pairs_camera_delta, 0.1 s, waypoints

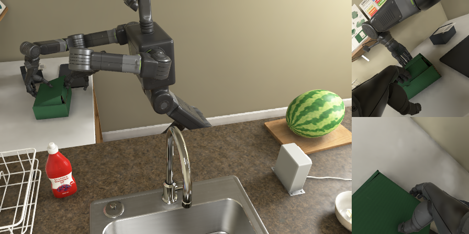R -699 -139 1552, 48 64 60, -85 50 14, 84, tips 16 -2 124, 21 96 126, 4 96 125, -13 97 121, -27 96 107. L -531 -163 1584, -31 80 51, 94 17 31, 70, tips 15 -4 124, 21 -90 125, 4 -89 125, -12 -90 121, -28 -92 108. Base. Camera 1740, 2 -81 -59

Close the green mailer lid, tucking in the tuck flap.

R: position x=+1 y=+2 z=+3 rotation rx=-0.1 ry=-0.1 rz=-0.3 grip=-1 thumb thumb_x=-3 thumb_y=+0 thumb_z=+0 index index_x=+1 index_y=-1 index_z=+0 middle middle_x=+0 middle_y=-1 middle_z=+0 ring ring_x=+0 ring_y=+0 ring_z=+0 little little_x=+0 little_y=+2 little_z=+0 | L: position x=+5 y=-7 z=-22 rotation rx=+0.2 ry=+0.2 rz=-0.4 grip=+4 thumb thumb_x=+0 thumb_y=+0 thumb_z=+0 index index_x=+0 index_y=+1 index_z=+0 middle middle_x=+0 middle_y=-8 middle_z=+0 ring ring_x=+0 ring_y=+0 ring_z=+0 little little_x=+0 little_y=+0 little_z=+0 | base forward=+0 left=+0 turn_left=+0.0
